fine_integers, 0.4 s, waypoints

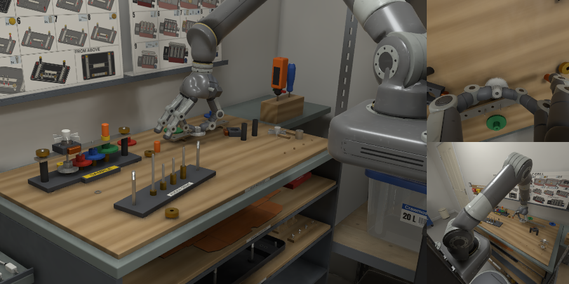R 648 -75 934, 3 6 -100, 43 90 7, 15, tips 0 -22 157, 30 109 169, 0 16 160, -30 110 168. Base. Camera -183 1071 1375, 53 -79 -32, -82 -57 4
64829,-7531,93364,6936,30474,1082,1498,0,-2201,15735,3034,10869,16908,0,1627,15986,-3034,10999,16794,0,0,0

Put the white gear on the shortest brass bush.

60794,2088,97048,9438,29770,971,9,0,-2080,15669,3034,10836,16930,0,1290,15806,-3034,10845,16892,-1,0,9
